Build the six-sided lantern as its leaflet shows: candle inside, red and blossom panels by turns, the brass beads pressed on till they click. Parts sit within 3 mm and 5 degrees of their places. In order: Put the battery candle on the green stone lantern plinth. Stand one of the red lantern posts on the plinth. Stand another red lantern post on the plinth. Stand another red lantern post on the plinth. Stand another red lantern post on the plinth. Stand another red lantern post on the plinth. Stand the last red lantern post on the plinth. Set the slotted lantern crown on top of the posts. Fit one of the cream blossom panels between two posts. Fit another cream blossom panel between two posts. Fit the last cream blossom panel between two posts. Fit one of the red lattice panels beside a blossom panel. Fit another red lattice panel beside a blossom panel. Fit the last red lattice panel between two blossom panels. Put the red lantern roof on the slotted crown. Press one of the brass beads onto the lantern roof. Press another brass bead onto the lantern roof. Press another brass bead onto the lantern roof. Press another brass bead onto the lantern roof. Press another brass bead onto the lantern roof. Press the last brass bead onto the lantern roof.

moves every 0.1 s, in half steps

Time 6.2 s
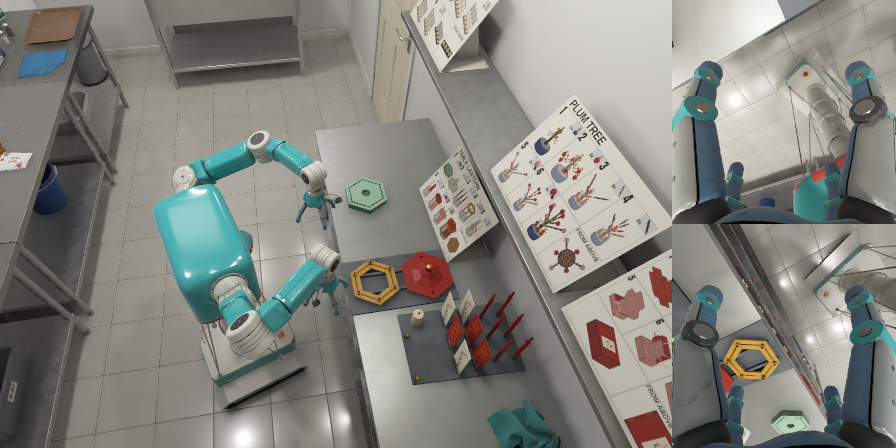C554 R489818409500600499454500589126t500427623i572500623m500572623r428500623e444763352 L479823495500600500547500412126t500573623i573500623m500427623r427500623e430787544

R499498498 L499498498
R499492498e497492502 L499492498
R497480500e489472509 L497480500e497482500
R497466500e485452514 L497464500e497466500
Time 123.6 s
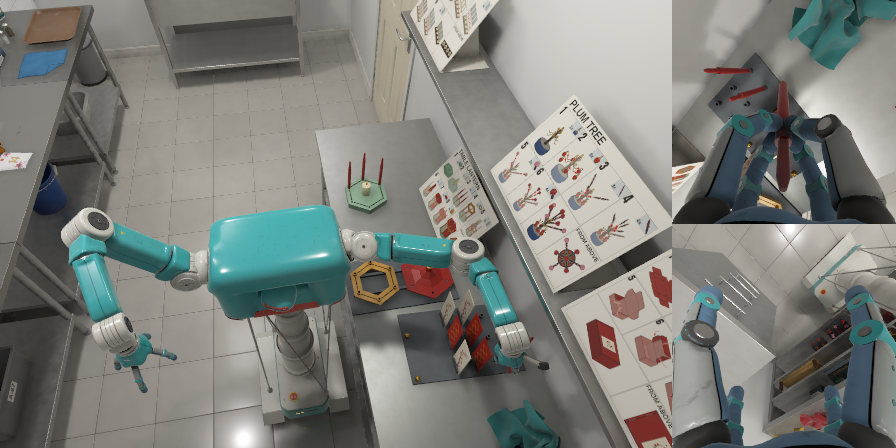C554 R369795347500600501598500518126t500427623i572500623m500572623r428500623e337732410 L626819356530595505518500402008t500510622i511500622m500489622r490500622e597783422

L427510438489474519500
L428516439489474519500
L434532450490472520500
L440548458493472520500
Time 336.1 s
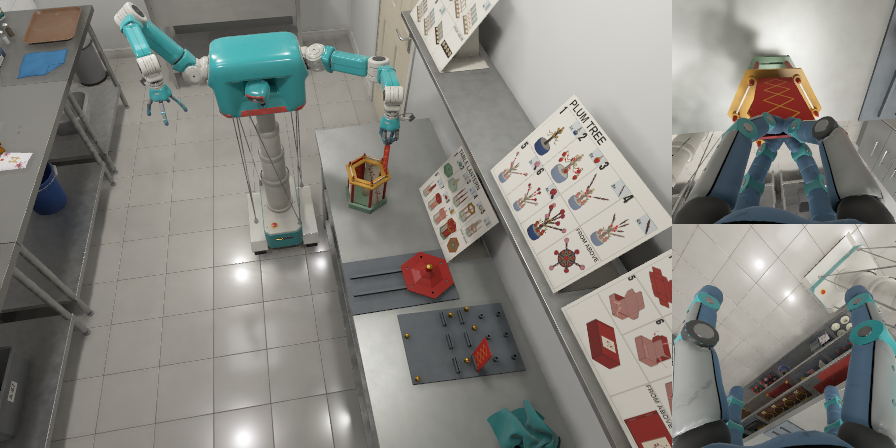C554 R325795606500600501598500517126t500427623i572500623m500572623r428500623e293732669 L553815582500599489581494441001t500507622i508500622m500493622r493500622e544780657

hold
hold
L498520501
L500546503
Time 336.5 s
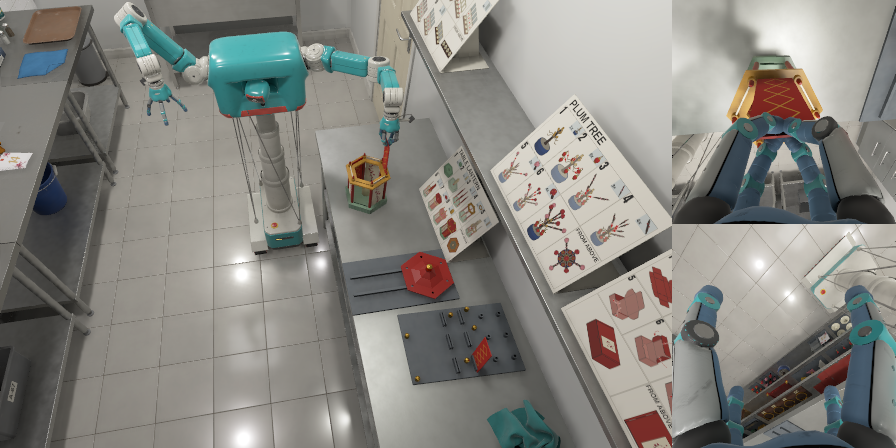C554 R325795606500600501598500517126t500427623i572500623m500572623r428500623e293732669 L553818582500599489581494441001t500507622i508500622m500493622r493500622e544781657

L501560502
L501560502
L498562501
L498562501m501531473r529499477
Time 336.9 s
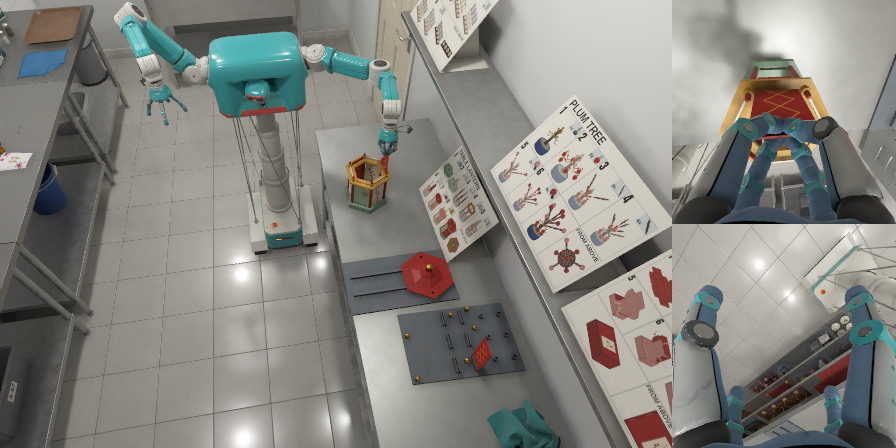C554 R325795606500600501598500517126t500427623i572500623m500572623r428500623e293732669 L553833582500599489581494441001t500507622i508500622m500493622r493500622e546787659

L500562500
L501560502
L500550503
L500536503
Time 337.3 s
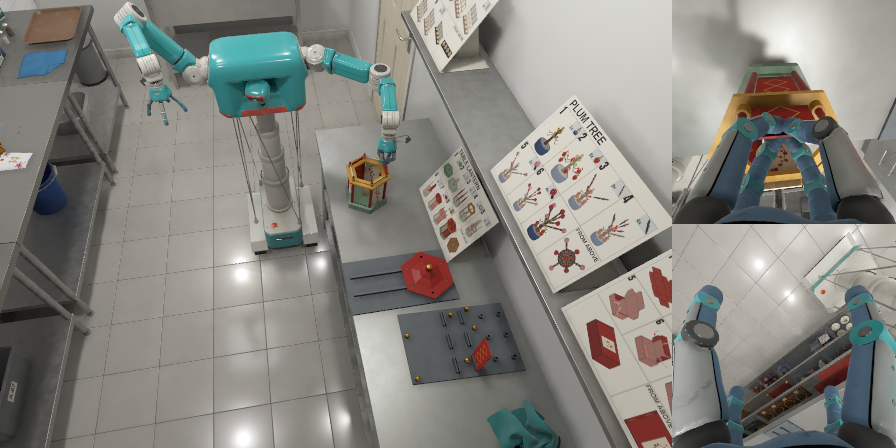C554 R325795606500600501598500517126t500427623i572500623m500572623r428500623e293732669 L553844582500599489581494441001t500507622i508500622m500493622r493500622e546793659

L500518500
hold
hold
hold
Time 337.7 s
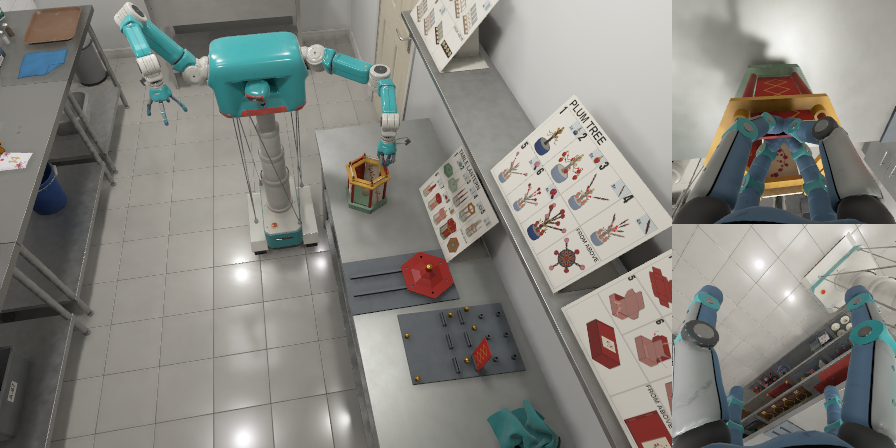C554 R325795606500600501598500517126t500427623i572500623m500572623r428500623e293732669 L553847582500599489581494441001t500507622i508500622m500493622r493500622e546794659

L500498503
L498502501
L498506501
L500508500
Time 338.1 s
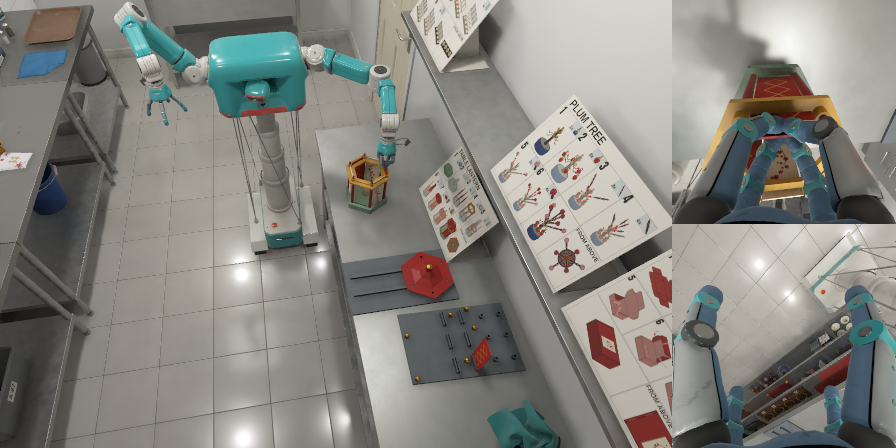C554 R325795606500600501598500517126t500427623i572500623m500572623r428500623e293732669 L553848582500599489581493441001t500507622i508500622m500493622r493500622e546794659

L500508500
L500508503
L500508503
L500508503
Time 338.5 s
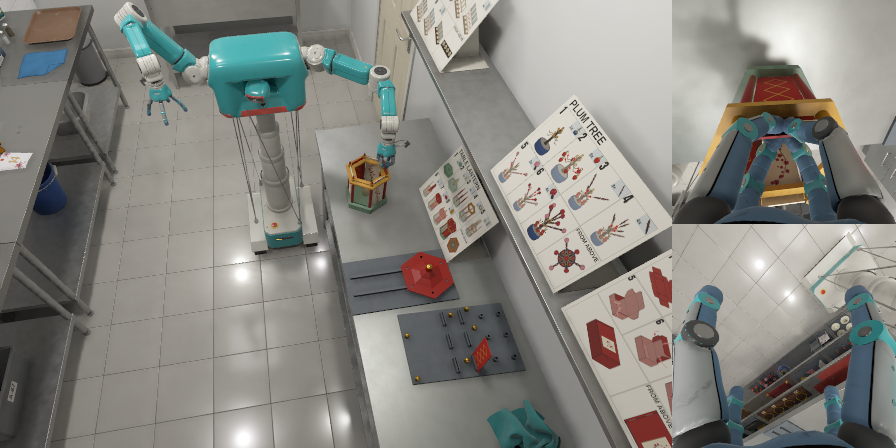C554 R325795606500600501598500517126t500427623i572500623m500572623r428500623e293732669 L553851582500599489581493441001t500507622i508500622m500493622r493500622e546795659

L498508501
L500508500
L501504502
hold
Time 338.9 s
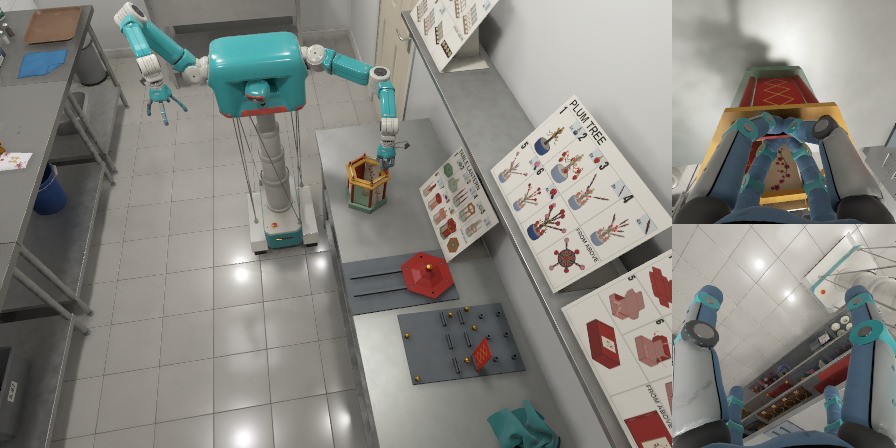C554 R325795606500600501598500517126t500427623i572500623m500572623r428500623e293732669 L553853582500599489581494441001t500507622i508500622m500493622r493500622e546796659

hold
hold
hold
L500498500t500484489i476499482m501525481r523499484
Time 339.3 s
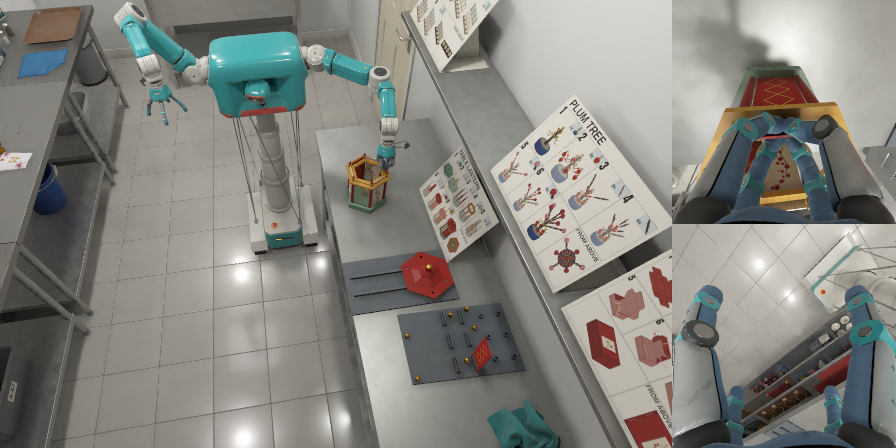C554 R325795606500600501598500517126t500427623i572500623m500572623r428500623e293732669 L553853582500599489581493441001t500507622i508500622m500493622r493500622e546796659

Lt500494497i491500495m500510495r508500496
Lt500501500i501500500m500499500r499500500
Lt500502500i502500500m500498500r498500500
L500496503t500503499i503500499m500497499r497500499
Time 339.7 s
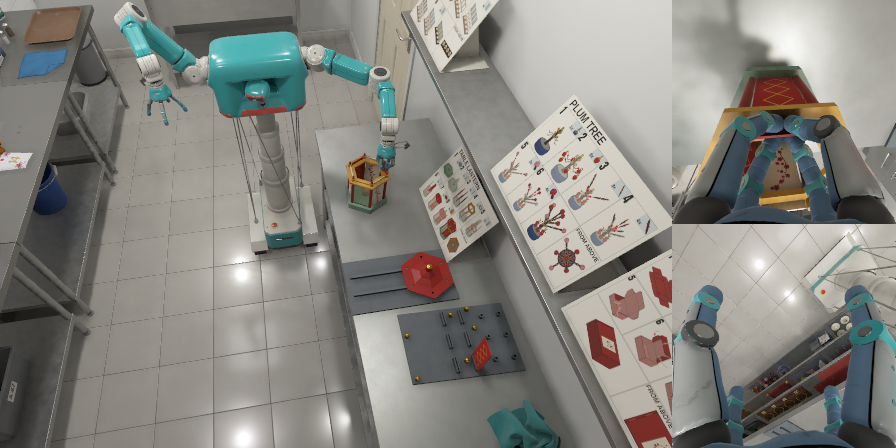C554 R325795606500600501598500517126t500427623i572500623m500572623r428500623e293732669 L553853582500599489581493441006t500510622i510500623m500490623r490500623e546796659

Lt500504499i504500499m500496499r496500499
Lt500510500i510500500m500489500r490500500
L498490501t500510501i510500501m500489500r490500501
L500462500t500506501i507500501m500493501r493500501
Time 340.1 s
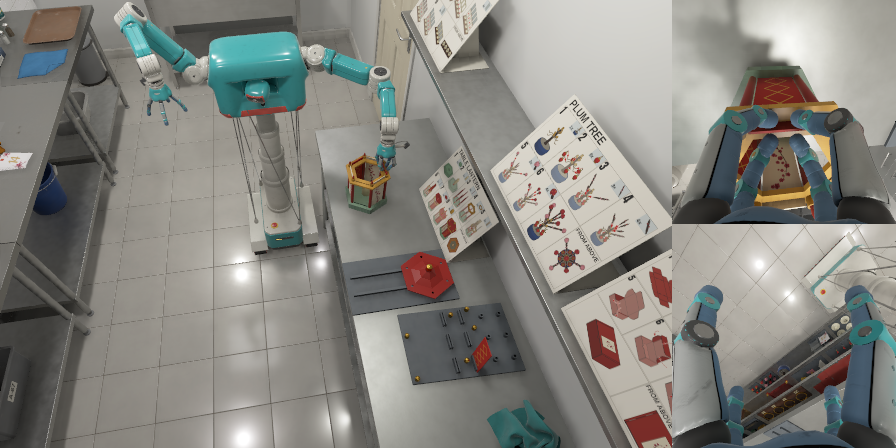C554 R325795606500600501598500517126t500427623i572500623m500572623r428500623e293732669 L553851582500599489581494441024t500519622i518500622m500481623r482500623e546796659

L504438505t500502501
L522442529
L543458556
L559478573499500498500
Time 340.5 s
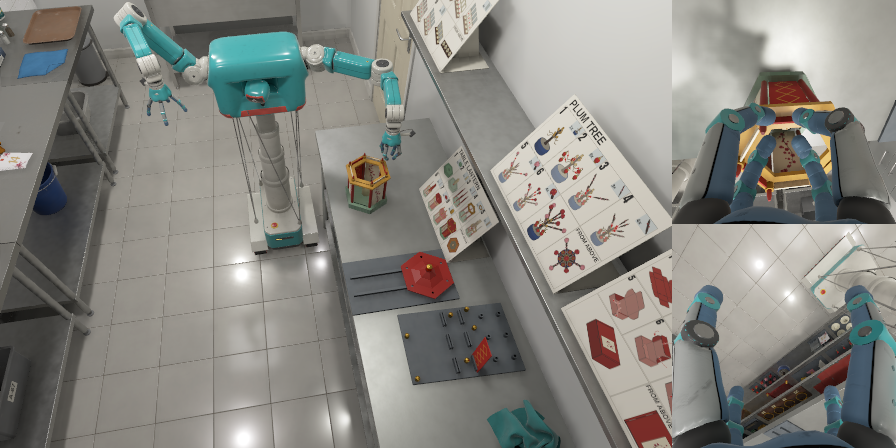C554 R325795606500600501598500517126t500427623i572500623m500572623r428500623e293732669 L559840590500599489581493441026t500520623i520500623m500480623r480500623e549791665

L568492582
L569498583
L569496583500502500500
L564496580
